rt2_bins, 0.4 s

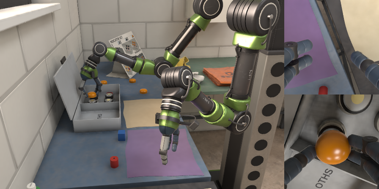R 682 -176 85, 0 0 -100, -82 -57 1, 39, tips 0 -28 145, 12 29 146, -12 28 146. L 377 398 119, 0 0 -100, 43 90 0, 52, tips 0 35 146, 12 -34 146, -12 -34 146. Base. Camera 502 1003 594, -7 -91 -41, -100 8 -1

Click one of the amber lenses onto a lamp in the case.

0 128 128 117 128 128 128 205 128 128 128 128 128 128 128 128 128 128 128 128 128 128 128 149 128 128 128 128 128 128 128 128 128 128 128 128
